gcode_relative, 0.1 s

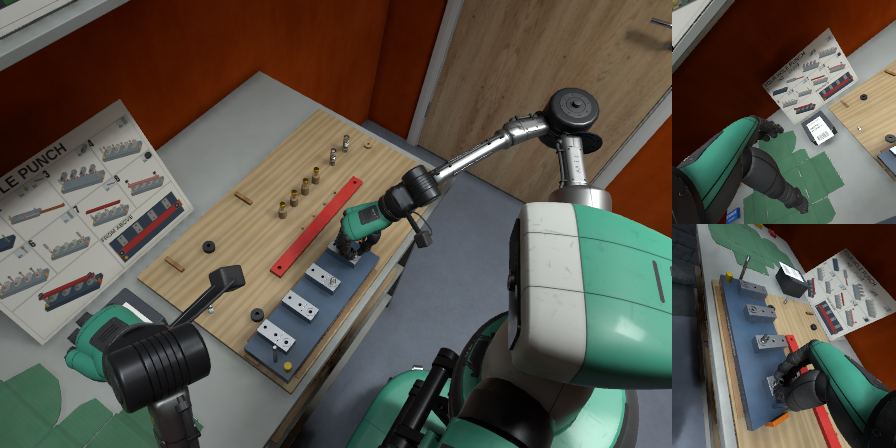R 424 -111 925, 1 1 -100, 71 70 1, 4, tips 15 37 124, 24 57 126, 6 55 125, -10 42 59, -22 41 53. L 491 338 1221, 0 0 -100, -100 0 0, 96, tips 15 12 123, 21 -106 124, 4 -106 125, -13 -107 122, -28 -104 102. Base. Camera 228 393 1813, 25 -50 -83, -83 -55 8

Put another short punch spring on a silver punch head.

T1 G91 G1 X0.0 Y0.0 Z0.0 A0.0 B0.0 C0.0 S0.0
T1 M100 (thumb) -0.1 -1.3 0.0
T1 M100 (index) 0.5 1.0 0.1
